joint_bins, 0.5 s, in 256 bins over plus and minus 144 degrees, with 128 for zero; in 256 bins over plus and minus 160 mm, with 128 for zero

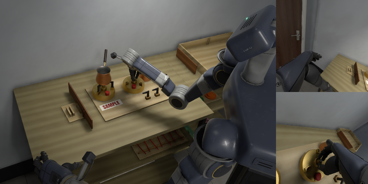R joints 17 39 -10 71 -31 -103 75, 530 -409 80, 0 0 -100, -5 -100 0, 14, tips 13 33 124, 24 63 125, 6 61 125, -10 42 56, -22 42 51. L joints 43 32 -2 100 61 -89 10, 521 311 268, 31 -72 -62, -95 -24 -20, 96, tips 15 12 123, 21 -106 124, 4 -106 125, -13 -107 122, -28 -104 102. Torso joints 577. Base. Camera 160 737 1052, 21 -72 -67, -93 -35 8

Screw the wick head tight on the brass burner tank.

143 118 125 143 155 148 73 61 129 125 128 128 128 128 128 130 128 128 126 134 129 126 134 128 128 128 128 128 128 128 255 128 128 128 128 128 128 128 128 128 128 128 128 128 128 128 128 128 128 128
